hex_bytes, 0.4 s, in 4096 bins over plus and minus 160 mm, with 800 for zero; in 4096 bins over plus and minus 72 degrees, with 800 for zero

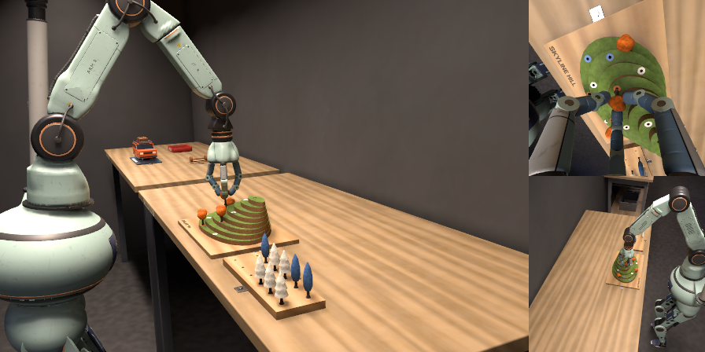R -126 299 1337, 0 100 0, 90 0 -44, 21, tips 0 -19 145, 16 9 145, -16 9 145. Base. Camera 397, -1 19 98, 100 4 0

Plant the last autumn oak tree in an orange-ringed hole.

804805839800800800F53800800800800800800800800800800800800
